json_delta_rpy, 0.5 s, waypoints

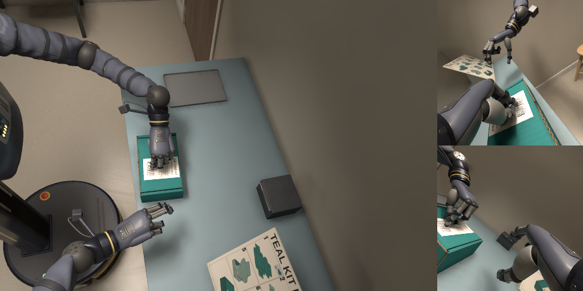R 440 -254 998, 61 20 -77, 73 23 64, 70, tips 15 4 125, 24 89 126, 6 90 125, -10 40 66, -22 40 59. L 464 -64 944, -9 -24 -97, 3 97 -24, 0, tips 16 -45 121, 25 -51 126, 5 -44 122, -10 -42 58, -22 -41 52. Camera 429 -511 1873, 24 45 -86, 96 -25 14

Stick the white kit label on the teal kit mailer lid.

{"right": {"position": {"x": 4.3, "y": -18.5, "z": 3.0}, "rotation": {"roll": -0.9, "pitch": 1.5, "yaw": 2.6}, "thumb": {"thumb_x": 0.1, "thumb_y": 0.1, "thumb_z": 0.0}, "index": {"index_x": 0.0, "index_y": 0.2, "index_z": 0.0}, "middle": {"middle_x": 0.0, "middle_y": 0.1, "middle_z": 0.0}, "ring": {"ring_x": 0.0, "ring_y": 0.0, "ring_z": 0.1}, "little": {"little_x": 0.3, "little_y": 0.0, "little_z": -0.6}}, "left": {"position": {"x": -27.2, "y": 3.1, "z": 7.1}, "rotation": {"roll": 0.3, "pitch": 0.5, "yaw": -0.1}, "thumb": {"thumb_x": -0.9, "thumb_y": 4.7, "thumb_z": 0.8}, "index": {"index_x": -1.1, "index_y": 0.9, "index_z": -0.2}, "middle": {"middle_x": -0.1, "middle_y": -5.4, "middle_z": 3.8}, "ring": {"ring_x": -0.1, "ring_y": 0.8, "ring_z": 2.5}, "little": {"little_x": 0.9, "little_y": 0.3, "little_z": 1.6}}}
